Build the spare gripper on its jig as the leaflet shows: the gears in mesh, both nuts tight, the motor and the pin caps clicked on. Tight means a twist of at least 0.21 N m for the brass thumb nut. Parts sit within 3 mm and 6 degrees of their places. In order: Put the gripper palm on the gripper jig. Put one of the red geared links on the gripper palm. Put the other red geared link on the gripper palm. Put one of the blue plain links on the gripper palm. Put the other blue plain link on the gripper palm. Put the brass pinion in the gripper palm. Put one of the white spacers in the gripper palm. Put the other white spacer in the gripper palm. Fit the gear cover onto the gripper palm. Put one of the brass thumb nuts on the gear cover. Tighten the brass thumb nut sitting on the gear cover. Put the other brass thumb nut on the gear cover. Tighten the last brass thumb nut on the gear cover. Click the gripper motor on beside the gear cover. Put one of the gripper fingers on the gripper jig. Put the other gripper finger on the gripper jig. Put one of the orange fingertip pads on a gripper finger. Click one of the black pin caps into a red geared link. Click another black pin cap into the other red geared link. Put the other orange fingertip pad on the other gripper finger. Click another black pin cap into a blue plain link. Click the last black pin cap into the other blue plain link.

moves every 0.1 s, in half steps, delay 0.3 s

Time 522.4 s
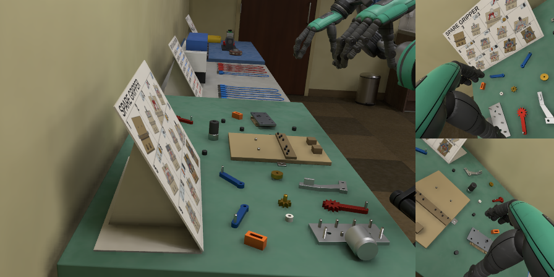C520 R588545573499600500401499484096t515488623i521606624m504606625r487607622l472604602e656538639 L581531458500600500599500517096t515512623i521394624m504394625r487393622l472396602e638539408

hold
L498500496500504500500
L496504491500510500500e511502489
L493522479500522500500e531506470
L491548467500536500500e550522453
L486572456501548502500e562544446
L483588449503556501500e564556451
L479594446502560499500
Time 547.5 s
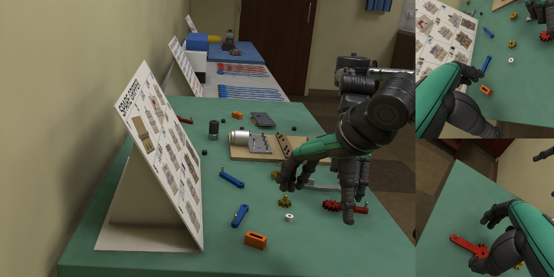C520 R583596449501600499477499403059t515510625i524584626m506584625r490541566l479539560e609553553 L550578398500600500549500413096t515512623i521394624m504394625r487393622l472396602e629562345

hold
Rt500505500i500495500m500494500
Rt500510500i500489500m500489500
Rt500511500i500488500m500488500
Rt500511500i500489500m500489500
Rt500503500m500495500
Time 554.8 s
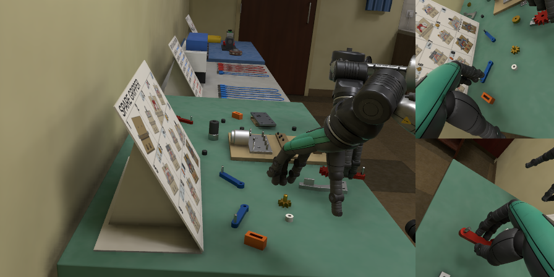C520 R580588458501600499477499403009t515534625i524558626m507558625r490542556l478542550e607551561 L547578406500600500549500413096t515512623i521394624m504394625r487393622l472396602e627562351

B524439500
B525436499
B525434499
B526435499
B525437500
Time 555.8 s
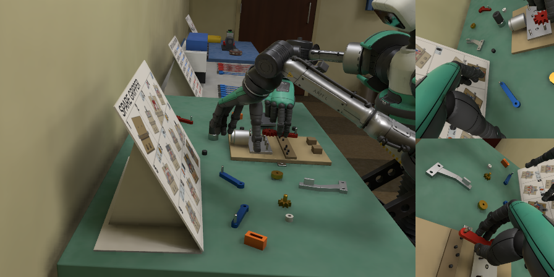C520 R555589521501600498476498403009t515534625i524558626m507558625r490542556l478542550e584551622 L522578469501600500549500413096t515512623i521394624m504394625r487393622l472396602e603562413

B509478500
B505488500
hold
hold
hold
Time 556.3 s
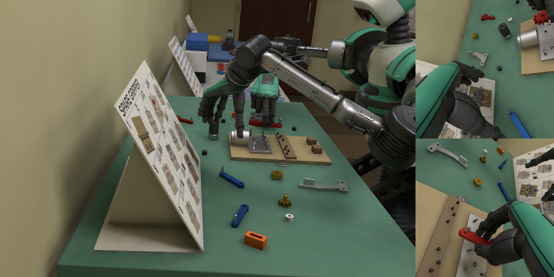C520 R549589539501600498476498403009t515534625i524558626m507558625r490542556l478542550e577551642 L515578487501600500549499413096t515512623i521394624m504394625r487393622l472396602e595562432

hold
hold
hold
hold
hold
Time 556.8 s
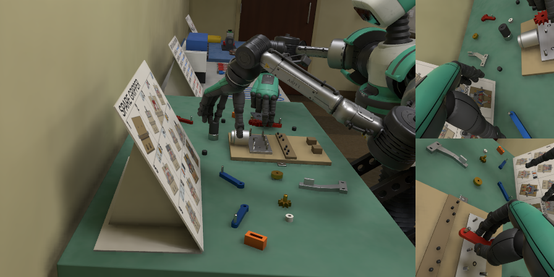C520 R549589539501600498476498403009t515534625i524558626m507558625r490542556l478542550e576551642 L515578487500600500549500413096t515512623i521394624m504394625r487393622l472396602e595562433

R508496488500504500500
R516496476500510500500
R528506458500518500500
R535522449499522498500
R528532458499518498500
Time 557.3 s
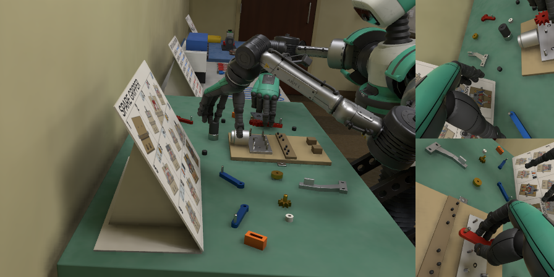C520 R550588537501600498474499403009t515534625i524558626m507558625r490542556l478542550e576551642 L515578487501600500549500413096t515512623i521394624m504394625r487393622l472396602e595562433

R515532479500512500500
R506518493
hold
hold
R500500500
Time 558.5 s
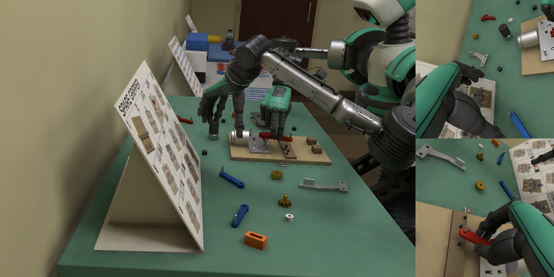C520 R555595528502600498461499408009t515534625i524558626m507558625r490542556l478542550e572552635 L515578487501600500549500413096t515512623i521394624m504394625r487393622l472396602e595562433

R504508500
R506510500
R504508498
R502504499
R499502503
hold
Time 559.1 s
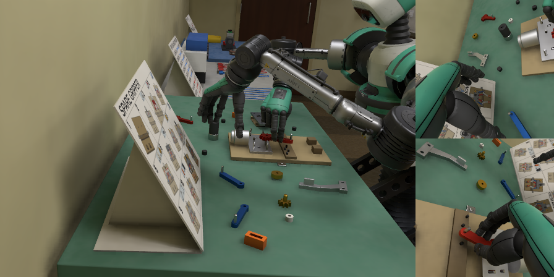C520 R556597528502600498461499408009t515534625i524558626m507558625r490542556l478542550e572553635 L515578487501600500549500413096t515512623i521394624m504394625r487393622l472396602e595562433

R498502501
R498500496
R500500496
R502500499
R503502501
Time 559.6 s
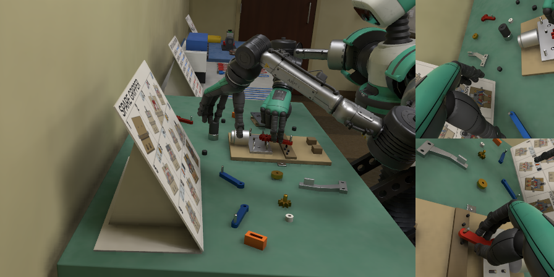C520 R556597528502600498461499408009t515534625i524558626m507558625r490542556l478542550e572553636 L516578487500600500549500413096t515512623i521394624m504394625r487393622l472396602e595562433

hold
R501502502
hold
hold
hold
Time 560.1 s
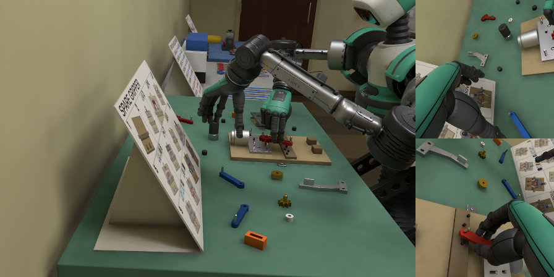C520 R556598528502600498461499408009t515534625i524558626m507558625r490542556l478542550e572554635 L515578487501600500549500413096t515512623i521394624m504394625r487393622l472396602e595562433

hold
hold
R502498499
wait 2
R502504499
R502512499
R502516499e501500502
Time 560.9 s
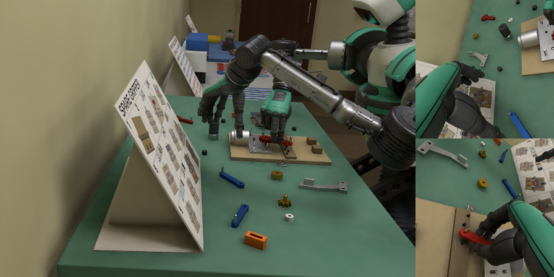C520 R556598528502600498461499408009t515534625i524558626m507558625r490542556l478542550e572554635 L515578487501600500549500413096t515512623i521394624m504394625r487393622l472396602e595562433

R501516502
hold
hold
R502500499
hold
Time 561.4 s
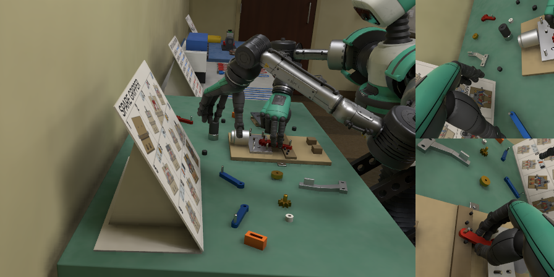C520 R556601528502600498461499408009t515534625i523558626m507558625r490542556l478542550e572554635 L515578487500600500549500413096t515512623i521394624m504394625r487393622l472396602e595561433

Rt502510497i500495498m499495498
Rt501503499i500498499m500498499
Rt500499500i500501500m500501500
Rt500499500i499502500
Rt500499500i499502500m500502500
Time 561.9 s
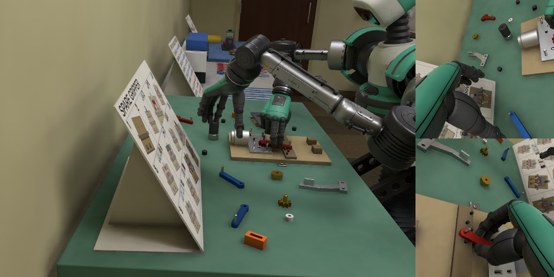C520 R556601528502600498461499408009t515533625i524557626m506558625r490542556l478542550e573554635 L515578487501600500549500413096t515512623i521394624m504394625r487393622l472396602e595561433

Rt500498500i500503500m500503500
Rt500495500i500507500m500506500r500499502l500499501
Rt501494500i500508500m500507500r500497503l501497503
Rt501496500i500506500r500499506l500499504
R500498500r500499504l501498504
Rt501499500l501499505
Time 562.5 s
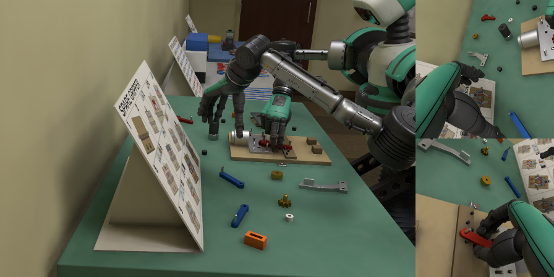C520 R556601528502600498461499408020t514528625i523564626m507564625r490542557l478541551e572554635 L516578487501600500549500413096t515512623i521394624m504394625r487393622l472396602e595561433

Rr500501504
Rr500500504l500501503
Rr500501503l500500502
Rr500500502
hold
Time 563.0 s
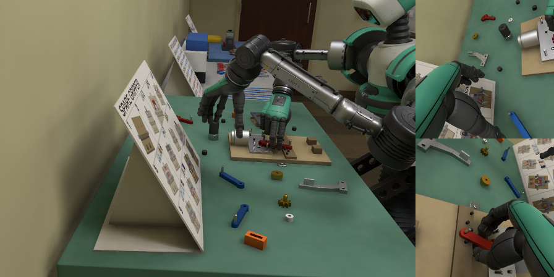C520 R556601528502600498461499408026t514526625i523568626m507568625r490541563l479539558e572554635 L515578487501600500549500413096t515512623i521394624m504394625r487393622l472396602e595561433

R500498500
R500494500
R500486500
R500472500
R497456503
R477446523500504500500
R452448546500506500500
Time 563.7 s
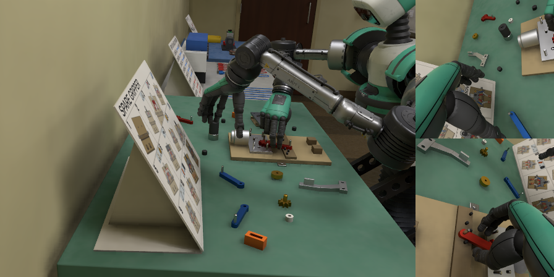C520 R556600528502600498461499408027t515526625i523568626m507568625r490541566l478539559e572554635 L516578487501600500549500413096t515512623i521394624m504394625r487393622l472396602e595561433

R428464567500508500500
R413482582500508500500
R405494589500508500500
R405498589500508500500e525500533
R405500589502508499500e519498525
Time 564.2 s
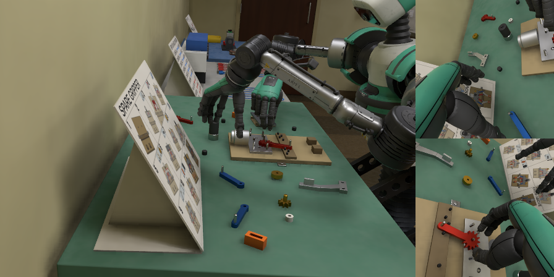C520 R547588536501600498457499410027t515526625i523568626m507568625r490541566l478539559e575550641 L516578487500600500549500413096t515512623i521394624m504394625r487393622l472396602e595561433

R405500589503510501500e513500516
R405500589501510502500e509504511
R405500589501508502500e502502504
R405500589500508500500
R406498587500510500500
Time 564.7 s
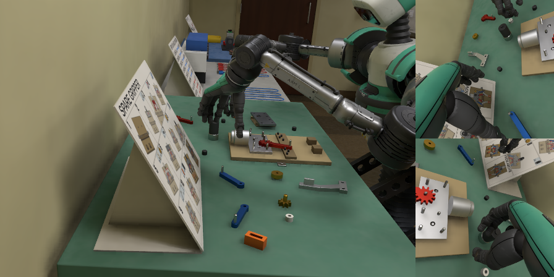C520 R522588560501600498450499413027t515526625i523568626m507568625r490541566l478539559e581550649 L516578487500600500549500413096t515512623i521394624m504394625r487393622l472396602e595561433

R408502586501510502500
R413508582503508501500
R428522567503506501500
R445532551501506502500
R468540528
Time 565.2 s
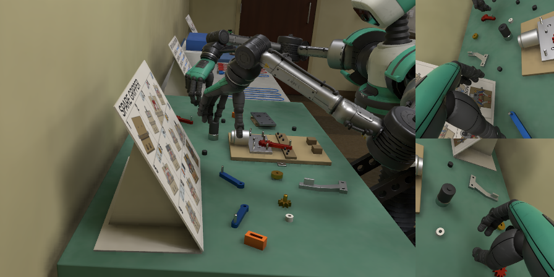C520 R497588583501600497443498418027t515526625i523568626m507568625r490541566l478539559e579552647 L515578487500600500549500413096t515512623i521394624m504394625r487393622l472396602e595562433

R488538512
R500524500501502502500
R502506499501502502500
hold
hold
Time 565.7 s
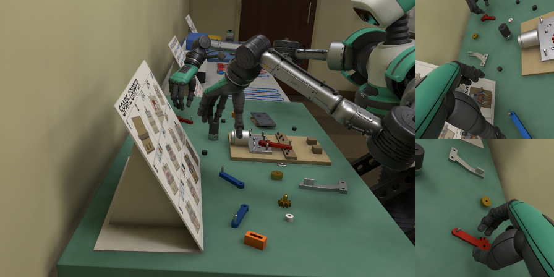C520 R485596595501600498440499420027t515526625i523568626m507568625r490541566l478539559e576555641 L515578487501600500549500413096t515512623i521394624m504394625r487393622l472396602e595562433

R498510490500496500500e494496492
R495520483501494502500
R495530483501494502500
R498538490500494500500
R500534496
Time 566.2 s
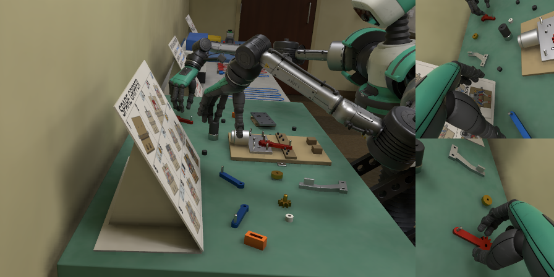C520 R485598594500600498441499420027t515526625i523568626m507568625r490541566l478539559e576555641 L516578487500600500549500413096t515512623i521394624m504394625r487393622l472396602e595562433

R500522500500498500500
R500510500
hold
hold
hold
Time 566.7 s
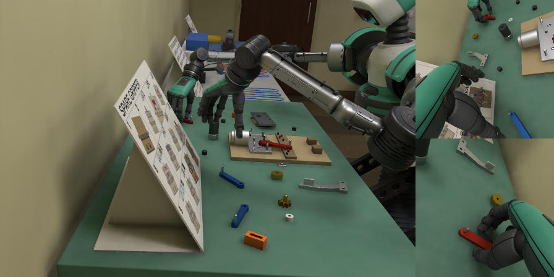C520 R484606592500600498444499417027t515526625i523568626m507568625r490541566l478539559e575558639 L515578487501600500549500413096t515512623i521394624m504394625r487393622l472396602e595562433

Rt500506500i500494500m500495500
hold
Rt500506500i500494500m500495500
Rt500506500i500494500m500495500
Rt500506500i500494500m500495500
Rt500506500i500494500m500495500
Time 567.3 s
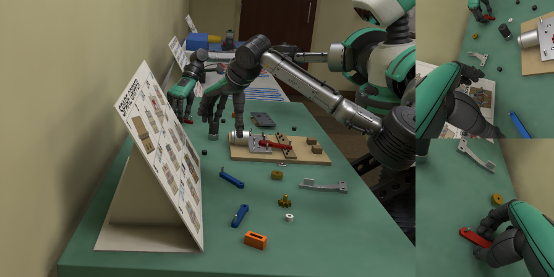C520 R484606592500600499444499417018t515530625i523563626m507564625r490541566l478539559e574558638 L516578487500600500549500413096t515512623i521394624m504394625r487393622l472396602e595562433

Rt500502499i500499499m500495500
Rt500506498i500497499m499499499
Rt501511497i499495498m499497498r500500499l500501499
Rt501516495i499492498m499496497r500500497l501500497
R500498500t501517495m500494497l501501497
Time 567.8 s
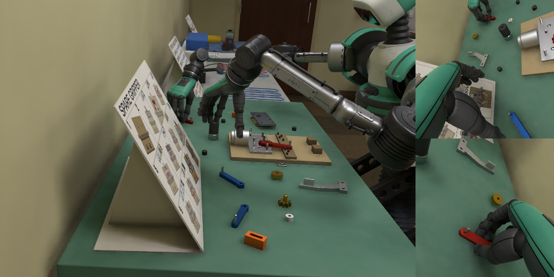C520 R484606592500600498444499417011t515532625i524558626m507558626r490541566l478539559e574558638 L516578487500600500549500413096t515512623i521394624m504394625r487393622l472396602e595562433

R500492500i498492497r500500497
R500482500t502515495r500500497l501501498
R500470500i498492497l500500498
R500466500r500500497l500500498
R501468502
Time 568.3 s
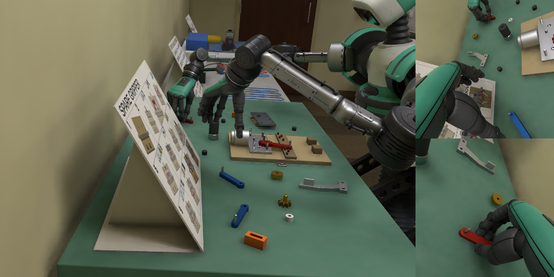C520 R484605592500600498444499417009t515534625i524558626m507559625r490541563l479540556e574558638 L515578487501600500549500413096t515512623i521394624m504394625r487393622l472396602e595562433

R500476500r500501497l500501498
hold
hold
Rr500501498l500501498
hold
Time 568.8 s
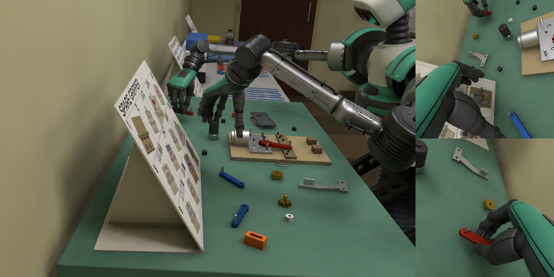C520 R484598592500600498444498417009t515534625i524558626m507559625r490541559l478540553e574555639 L515578487500600500549500413096t515512623i521394624m504394625r487393622l472396602e595562433

hold
Li501500500r500508501l500501501
Li502500500m501500500r500538496l502520507
Li502500500m502500500r502563471l505552498
Lr502553450l507562471
Lr502526452l505541452
Lr501504473
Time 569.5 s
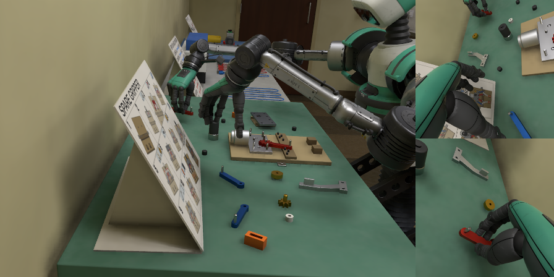C520 R484598592500600498444499417009t515534625i524558626m507559625r490542556l478542551e574555638 L515578487501600500549500413096t515512623i522395624m505394625r487420621l473408608e595562433

Ll500500483
hold
R502488499500498500500 Lt500495501i501509501m500506500r500500499l501499498
R504468498500494500500 Lt500489501i501514501m500511500
R521456487500488500500 Lt500488501i500514500m500512500
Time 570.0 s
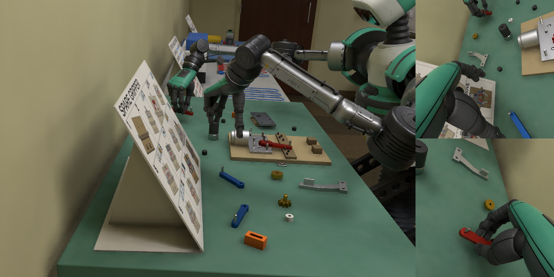C520 R484598592500600498444499417009t515534625i524558626m507559625r490542556l478542551e574555638 L515578487500600500549500413096t515512623i523394624m506394625r490460567l478462561e595562433

R549456467500480500500e511482521 Lt500487500i500511500m500512500
R578466448500472500500 Lt500488500i500512500m500512500
R597482436500468500500 Lt500487500i500513500m500512500
R605494430499466498500 Lt500487500i500512500m500512500
R609500429499464498500e516504522 Lt500489500i500512500m500512500
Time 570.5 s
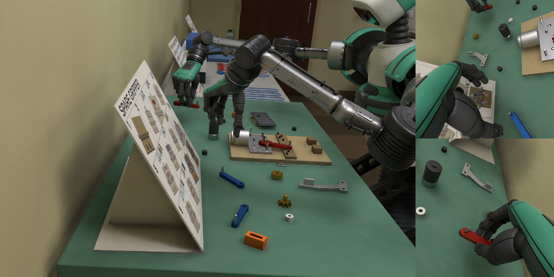C520 R491590587500600499454498411009t515534625i524558626m507559625r490542556l478542551e575553640 L515578487501600500549500413071t515497624i524413625m506409625r490460566l479461560e595562433

R609500429499464498500 Lt500490500i500505500m500512500
R608498427499464498500 Lt500491500i500505500m500505500
R608498427499464498500 Lt500498500i500503500m501505500
R608500427499464498500e495504493 Lt500497500m501504500
R608502427499464498500e491502489 Lt500497499m500503499
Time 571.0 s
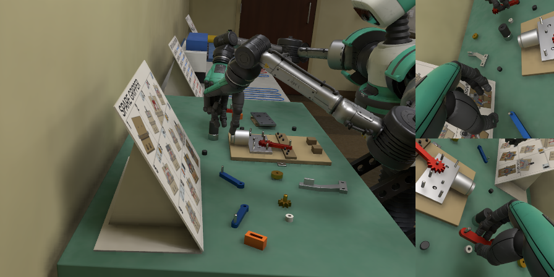C520 R518589569499600499483499401009t515534625i524558626m507559625r490542556l478542551e580553648 L515578487501600500549500413036t515479624i524429625m506428625r490460566l479461560e595562433

R606500427499466498500e486502482 Lt501485497i499507499m499506498r500500497l500500498
R597504436499468498500t503515496m499493497r499501499e484506478 Lt500499500i500501500m500501500r500500499l500501500
R582510446499472498500e486508476 Lt500492498i499505499m500505499r500500499l500500499
R558520463499480498500 Lt499506501i500497500m500498501r500500501l500500501
R532528478499486498500 Lr500500501
